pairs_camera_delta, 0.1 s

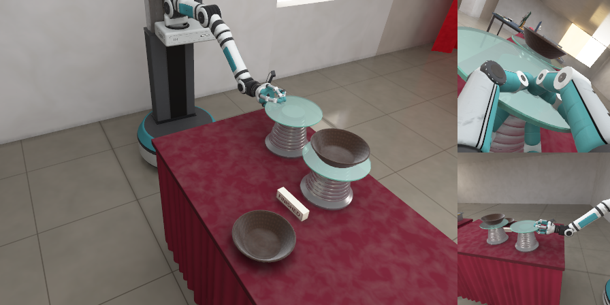R 228 -219 1498, 56 42 -71, -75 62 -23, 9, tips 0 -13 142, 4 -3 138, 8 6 141, -10 10 142, -14 0 142. Base. Camera 945, 5 -78 -63

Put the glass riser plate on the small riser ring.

position x=-1 y=+4 z=+4 rotation rx=-1.0 ry=+0.6 rz=-0.8 grip=+4 thumb thumb_x=+0 thumb_y=+21 thumb_z=-16 index index_x=-21 index_y=+8 index_z=-19 middle middle_x=-19 middle_y=-21 middle_z=-24 ring ring_x=+20 ring_y=-25 ring_z=-27 little little_x=+31 little_y=+5 little_z=-26 | base forward=+0 left=+0 turn_left=+0.0
